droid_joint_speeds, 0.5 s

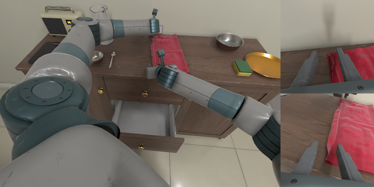R joints 72 -18 -97 80 -158 49 66, 549 448 843, 48 71 -52, 83 -56 0, 45. L joints 70 60 -81 73 25 -58 -98, 779 715 843, 58 60 -55, 72 -69 0, 45. Torso joints 621. Camera 106 61 1340, 41 47 -78, 75 -66 0

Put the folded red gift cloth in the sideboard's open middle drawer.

[-0.07, 0.03, -0.03, -0.06, -0.05, -0.08, -0.01, 0.74, -0.04, -0.05, -0.06, -0.07, -0.05, 0.06, 0.10, 0.73, 0.000]
